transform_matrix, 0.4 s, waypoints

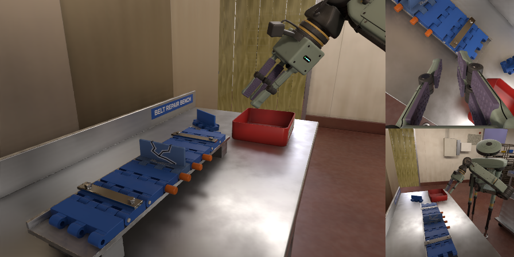R 701 -126 184, 54 -29 -79, -6 -95 30, 24. Base. Camera 954 409 302, -19 -93 -32, -98 20 -1
matrix: 0.840 -0.060 0.539 0.701 0.117 -0.951 -0.288 -0.126 0.529 0.305 -0.792 0.184; gripper: 0.024
base: 0.000 0.000 0.000

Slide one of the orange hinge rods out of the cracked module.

matrix: 0.634 -0.434 0.640 0.754 -0.177 -0.887 -0.425 -0.064 0.753 0.156 -0.640 0.139
